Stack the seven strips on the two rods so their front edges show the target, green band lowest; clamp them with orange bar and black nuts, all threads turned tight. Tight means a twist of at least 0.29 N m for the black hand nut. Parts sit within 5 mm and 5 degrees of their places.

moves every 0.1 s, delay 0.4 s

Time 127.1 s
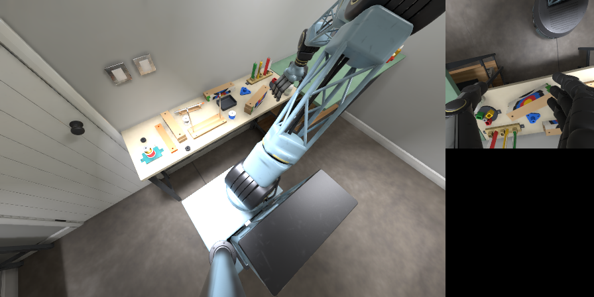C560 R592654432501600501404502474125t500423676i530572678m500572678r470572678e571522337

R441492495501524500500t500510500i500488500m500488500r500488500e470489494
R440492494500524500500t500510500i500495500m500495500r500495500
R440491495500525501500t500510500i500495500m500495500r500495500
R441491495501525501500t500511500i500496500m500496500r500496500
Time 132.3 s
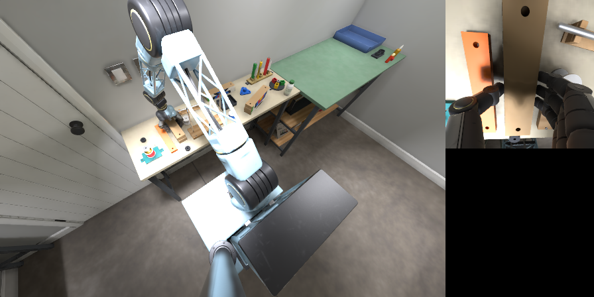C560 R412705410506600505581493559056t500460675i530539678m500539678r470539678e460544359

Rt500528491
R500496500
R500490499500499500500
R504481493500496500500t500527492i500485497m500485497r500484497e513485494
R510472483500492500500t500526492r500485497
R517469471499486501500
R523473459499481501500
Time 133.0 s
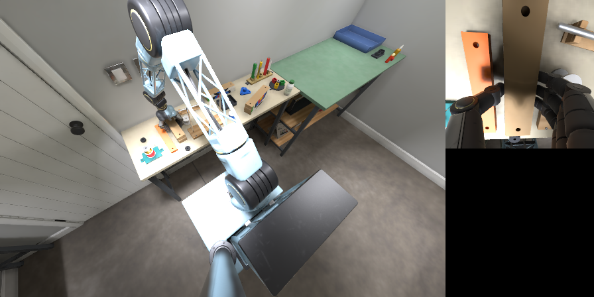C560 R412705410506600505581493559053t500461675i530538678m500538678r470538678e460544359

R528480452499476500500
R532484451499474500500
R536485455499472500500e536473481
R542486461499471500500
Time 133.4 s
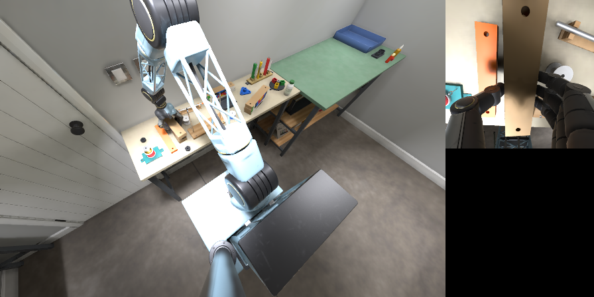C560 R416695404505600505574493567053t500461675i530538678m500538678r470538678e467535354

R548487472499470500500
R550490484499471500500
R550493495499472501500e539486493
R549498505500474501500e530491496
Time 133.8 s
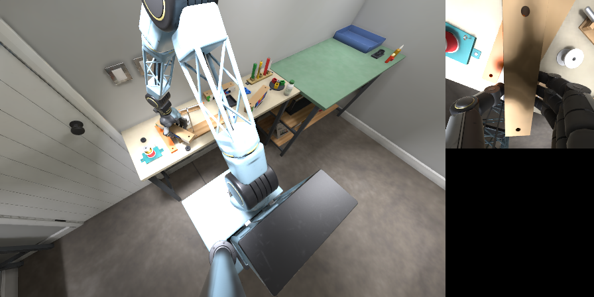C560 R428688385502600506546494588053t500461675i530538678m500538678r470538678e479523344

R548502511500475500500e524495499
R547507517501475500500e520500506
R547512523501476500500t500525493e518504512
R547516526501477499500e519508521
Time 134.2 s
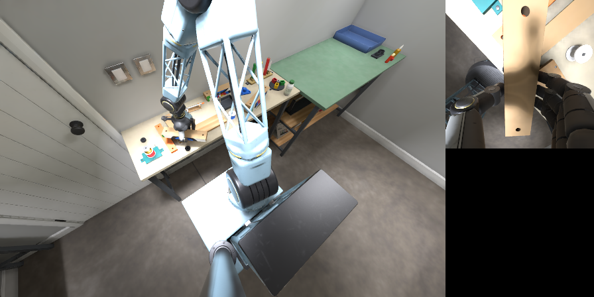C560 R447684377499600506507494600053t500461675i530538678m500538678r470538678e495515339

R546520527501477499500e524513529
R539524525501480500500
R531527519501485500500
R519524512501490500500
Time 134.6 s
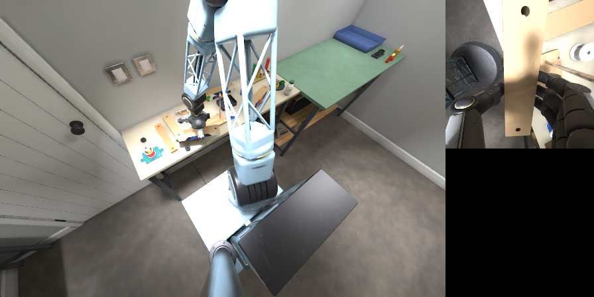C560 R466686383496600506473493596053t500461675i530538678m500538678r470538678e504514341

R509518505
R502510501
R500505500
hold
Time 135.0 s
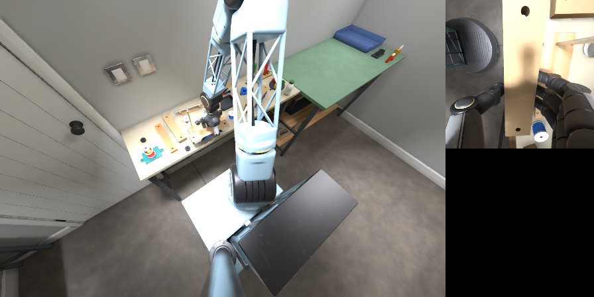C560 R481696392494600505448492585053t500461675i530538678m500538678r470538678e513520353

hold
hold
R500505500
R500512501
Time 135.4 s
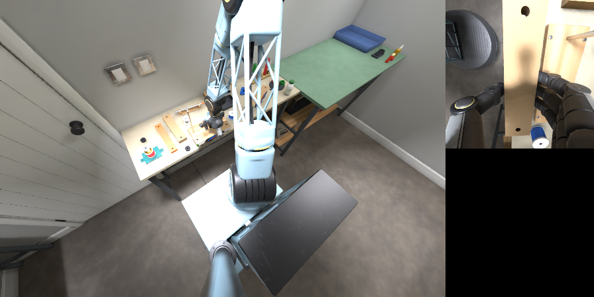C560 R484701394494600506444492582053t500461675i530538678m500538678r470538678e513524358

R499518502500499500500
R499520503
R499518501
R500514500
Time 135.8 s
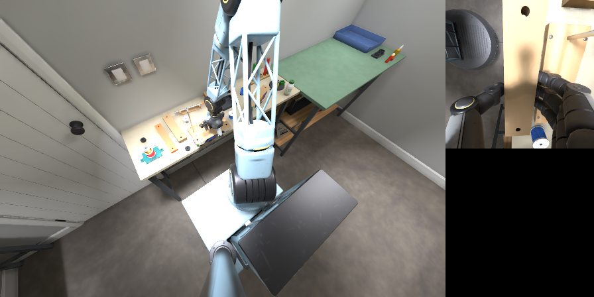C560 R484702394494600506444492583053t500461675i530538678m500538678r470538678e512524359

R500511500
R500508500
R500505500
hold
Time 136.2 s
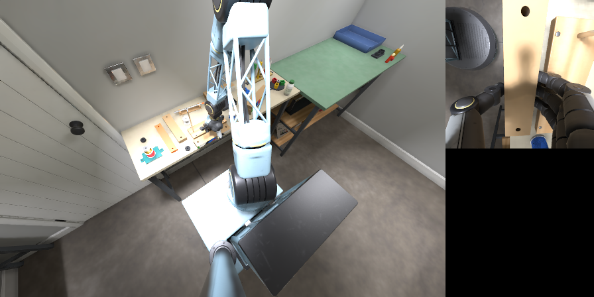C560 R483710395494600506444492582053t500461675i530538678m500538678r470538678e507529365

R500503500500500500500
hold
hold
Rt500513497i500493499m500493499r500493499
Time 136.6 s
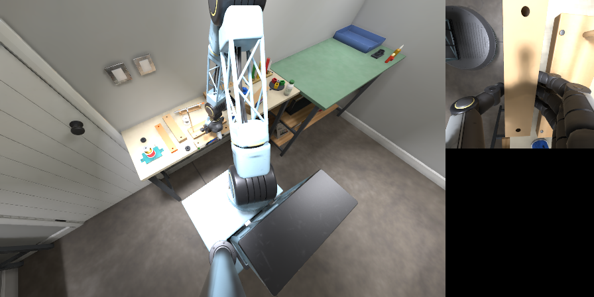C560 R483712395494600506444492582053t500461675i530538678m500538678r470538678e505531367

Rt500499500i500499500m500499500r500499500
R501502499i500501500m500501500r500501500
R501502498
Rt500501500i500501500m500501500r500501500
Rt500499500i500501500m500501500r500501500
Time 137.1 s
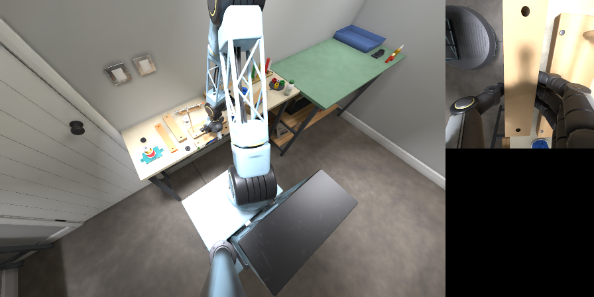C560 R483712395494600506444492582054t500461675i530538678m500538678r470538678e504531367

Rt500495500i500505500m500505500r500505500
Rt500493500i500507500m500507500r500507500
Ri500507500m500508500r500508500
Rt500497500i500507500m500507500r500508500
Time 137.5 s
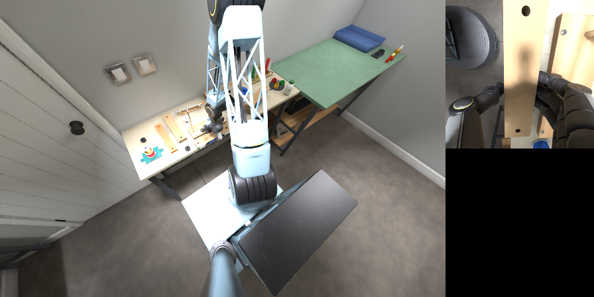C560 R484712394494600506444491582058t500459675i530540678m500540678r470539678e504531367

R499497502t500502500i500503500m500504500r500504500
R498490502m500503500
R494479502500503500500i500501500m500502500
R489465501499507500500i500499500m500500501r500500501
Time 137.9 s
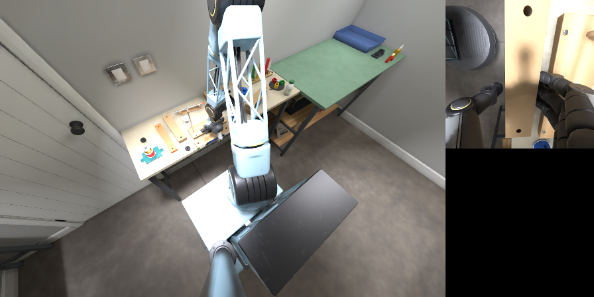C560 R484712394494600506444492582067t500453675i530543678m500543678r470543678e504531367

R481456501499513500500i500497500m500497500r500497500
R472452502498519500500
R463455502497525500500
R456458504497529500500
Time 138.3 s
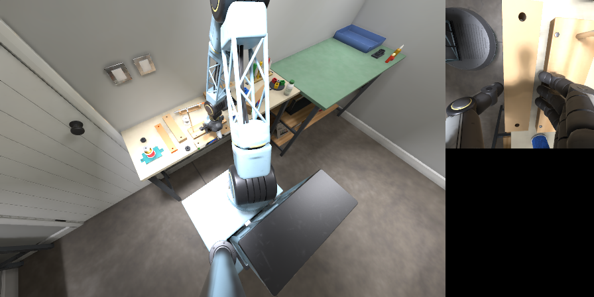C560 R482707394494600506446491584068t500455675i530545678m500546678r470546678e506529364

R453464506498532500500m500499500
R449470509498533500500e474495482
R446479512498533500500
R444489517498533500500
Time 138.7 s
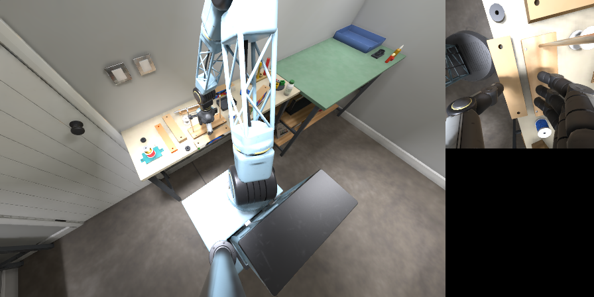C560 R471689395496600505472494596065t500455675i530543678m500543678r470543678e507518349

R444499520499532500500
R444507521499530500500
R446515520499528500500
R448521520500526499500
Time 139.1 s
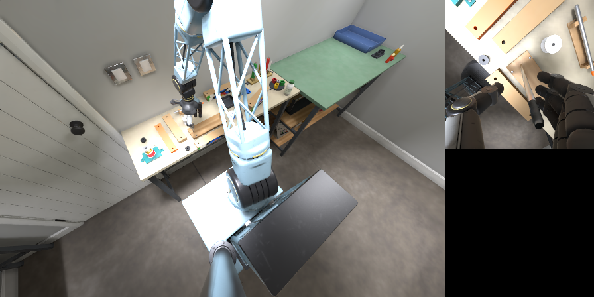C560 R451677399499600504517496598064t500455675i530543678m500543678r470543678e496516341

R450527520500524499500
R453530518501522500500
R462533516501519500500e464534516
R472533512501514500500
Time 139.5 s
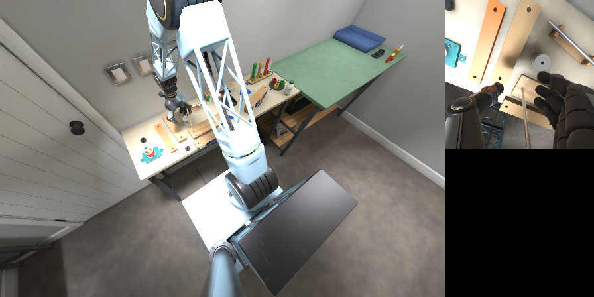C560 R428681407501600502556498583064t500455675i530543678m500543678r470543678e479524346

R483528508501508501500
R492520503501503501500
R499511501
R501505500
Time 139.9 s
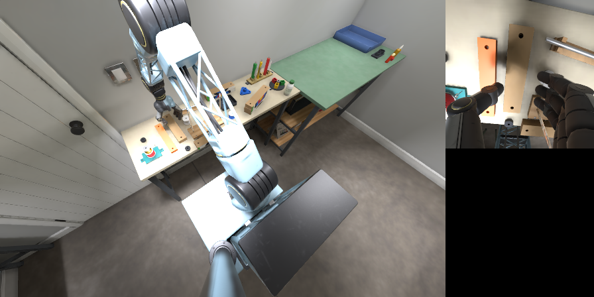C560 R411693414503600501577497563064t500455675i530543678m500543678r470543678e461537352

hold
hold
hold
hold
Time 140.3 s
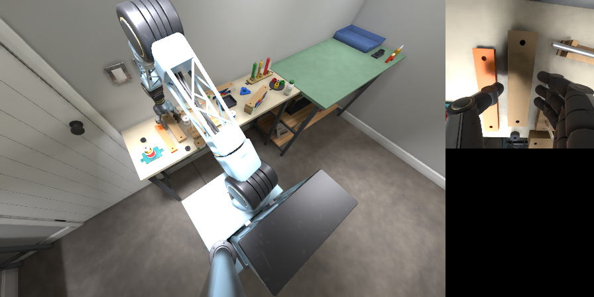C560 R408700416503600502580497560064t500455675i530543678m500543678r470543678e455545355

R502502497
R505505493
R510510487
R512514484500501500500
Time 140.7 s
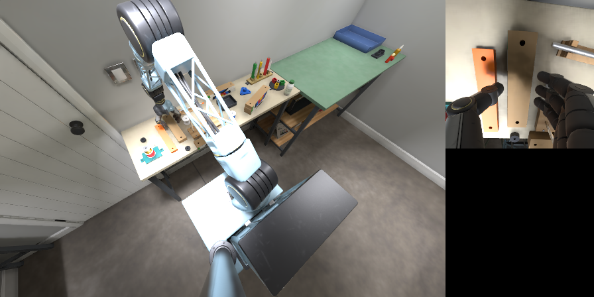C560 R408701416503600502580497560064t500455675i530543678m500543678r470543678e455545356

R511518486
R507520490t500501500i500498500m500498500r500498500
R504517495t500505500i500495500m500495500r500495500
R501511498
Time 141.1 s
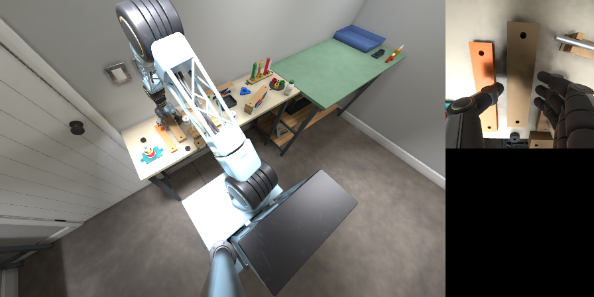C560 R410703412503600502580497560064t500455675i530543678m500543678r470543678e455544355

R500505500i500495500m500495500r500495500
Rt500500501i500495500m500499500r500495500
Rt500505500i500497500m500497500r500498500
Rt500518496i500492498m500492498r500493498
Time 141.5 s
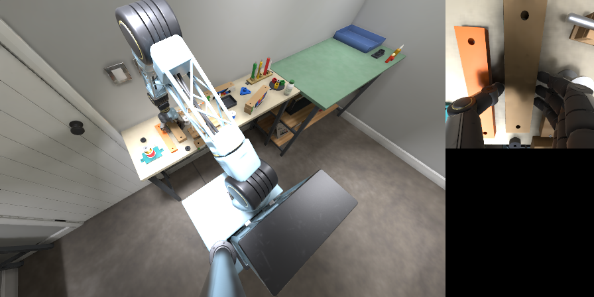C560 R413710409503600502581497559060t500457676i530540678m500540678r470541678e454546356

Rt500530491i500487497m500486497r500488497
Rt500532489i500485496m500484496r500485496
Rt500531490i500484496m500483496r500484497
R500496500t500530491
R500490500t500529491
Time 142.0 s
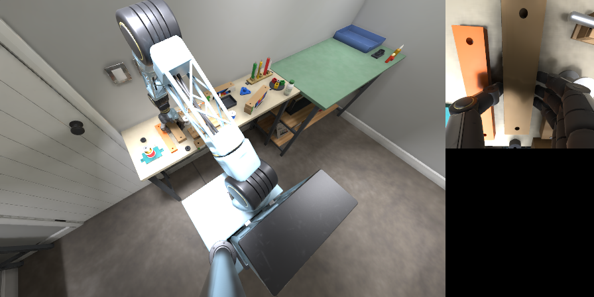C560 R413711409503600502581497559055t500459676i530537678m500538678r470538678e453547356

R500478500i500484497m500484497
R501463499
R501450499500499500500
R501443500t500528492r500485497
